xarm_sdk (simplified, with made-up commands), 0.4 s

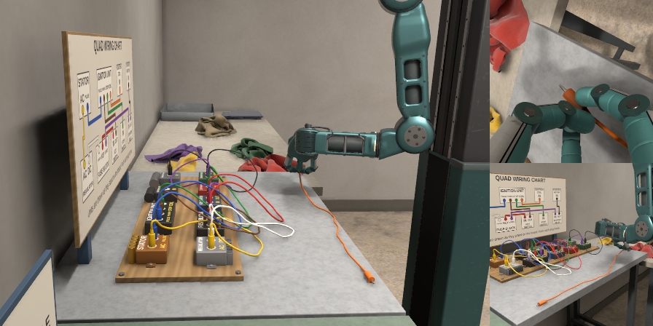R 240 -270 946, -6 -67 -74, 15 72 -67, 10, tips 0 14 130, 12 7 151, -11 6 151. Base. Camera 551 1150 1310, -10 -97 -24, -100 9 3
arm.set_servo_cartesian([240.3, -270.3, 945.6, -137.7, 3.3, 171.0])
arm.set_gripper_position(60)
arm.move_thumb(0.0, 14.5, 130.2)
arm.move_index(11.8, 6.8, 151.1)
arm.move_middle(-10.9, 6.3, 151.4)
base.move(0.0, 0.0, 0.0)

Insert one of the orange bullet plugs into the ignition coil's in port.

arm.set_servo_cartesian([318.1, -229.1, 981.4, -153.2, 21.9, 164.2])
arm.set_gripper_position(0)
arm.move_thumb(0.0, 14.6, 130.5)
arm.move_index(-5.2, -2.2, 140.4)
arm.move_middle(6.1, -2.7, 140.5)
